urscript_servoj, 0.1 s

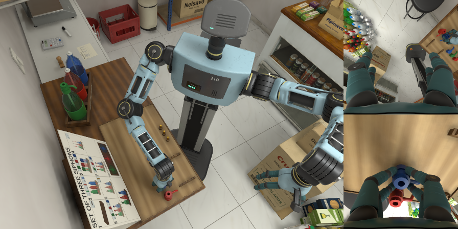R joints 51 14 -72 76 -128 86 83, 476 -37 45, 0 0 -100, -89 45 0, 14, tips 18 -14 132, 19 16 131, -19 17 132, -19 -15 131. L joints 143 57 -126 89 117 -101 116, 465 348 444, 0 0 -100, 0 -100 0, 112, tips 19 66 131, 19 -66 131, -19 -66 131, -19 66 131. Torso joints 839. Base. Camera 780 47 1165, -52 -14 -84, -35 94 7
servoj([0.8904, 0.2491, -1.2553, 1.3182, -2.2326, 1.5068, 1.4532]) # right
rq_move(222) # right
set_thumb([0.018, -0.014, 0.132]) # right
set_index([0.019, 0.016, 0.131]) # right
set_middle([-0.019, 0.017, 0.132]) # right
set_ring([-0.019, -0.015, 0.131]) # right
servoj([2.5045, 0.9885, -2.2035, 1.5496, 2.0345, -1.7699, 2.0213]) # left
rq_move(0) # left
set_thumb([0.019, 0.066, 0.131]) # left
set_index([0.019, -0.066, 0.131]) # left
set_middle([-0.019, -0.066, 0.131]) # left
set_ring([-0.019, 0.066, 0.131]) # left
set_torso([0.839])
set_base([0.000, 0.000, 0.0000])

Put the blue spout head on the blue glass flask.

servoj([0.8900, 0.2488, -1.2555, 1.3165, -2.2326, 1.5056, 1.4527]) # right
rq_move(255) # right
set_thumb([0.018, -0.013, 0.131]) # right
set_index([0.019, 0.011, 0.131]) # right
set_middle([-0.019, 0.015, 0.131]) # right
set_ring([-0.019, -0.011, 0.131]) # right
servoj([2.5035, 0.9873, -2.2034, 1.5481, 2.0348, -1.7697, 2.0207]) # left
